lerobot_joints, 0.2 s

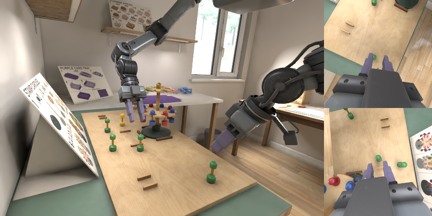R joints 34 23 -59 63 -55 -11 10, 453 -66 129, -1 54 -84, 100 2 0, 31. L joints -12 28 -5 92 -64 -28 -2, 326 221 130, 15 -51 -85, -96 -27 -1, 31. Torso joints 775. Base. Camera 690 507 335, -50 -83 -25, -86 50 6
{"right_j1.pos": 34.0, "right_j2.pos": 23.5, "right_j3.pos": -59.3, "right_j4.pos": 63.1, "right_j5.pos": -55.4, "right_j6.pos": -11.0, "right_j7.pos": 9.8, "right_grip.pos": 33, "left_j1.pos": -12.4, "left_j2.pos": 28.0, "left_j3.pos": -5.1, "left_j4.pos": 91.6, "left_j5.pos": -63.9, "left_j6.pos": -28.3, "left_j7.pos": -2.2, "left_grip.pos": 33, "t1.pos": 775.3, "forward.pos": 0.0, "left.pos": 0.0, "turn_left.pos": 0.0}

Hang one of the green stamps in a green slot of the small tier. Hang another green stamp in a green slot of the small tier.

{"right_j1.pos": 33.3, "right_j2.pos": 22.4, "right_j3.pos": -59.1, "right_j4.pos": 63.1, "right_j5.pos": -53.8, "right_j6.pos": -12.2, "right_j7.pos": 10.9, "right_grip.pos": 33, "left_j1.pos": -11.1, "left_j2.pos": 29.5, "left_j3.pos": -4.7, "left_j4.pos": 88.5, "left_j5.pos": -64.9, "left_j6.pos": -26.0, "left_j7.pos": -3.7, "left_grip.pos": 33, "t1.pos": 775.4, "forward.pos": 0.1, "left.pos": -0.2, "turn_left.pos": 0.0}
